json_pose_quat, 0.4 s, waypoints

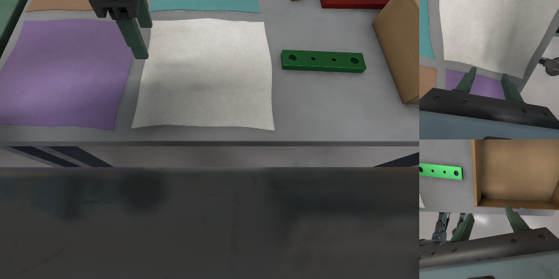R 408 -400 159, 0 2 -100, 26 -97 -2, 70. L 472 107 85, 1 0 -100, -100 -1 -1, 56. Base. Head 0 69. Camera 199 0 328, 36 0 -93, 0 -100 0
{"right": {"position": [0.408, -0.400, 0.159], "rotation": [0.009, -0.991, -0.131, 0.000], "gripper": 0.070}, "left": {"position": [0.472, 0.107, 0.085], "rotation": [0.003, -0.709, 0.705, -0.002], "gripper": 0.056}, "base": [0.000, 0.000, 0.000], "head": [0.000, 1.199]}

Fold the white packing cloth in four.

{"right": {"position": [0.436, -0.304, 0.149], "rotation": [0.003, -0.942, -0.335, -0.002], "gripper": 0.064}, "head": [0.002, 1.197]}
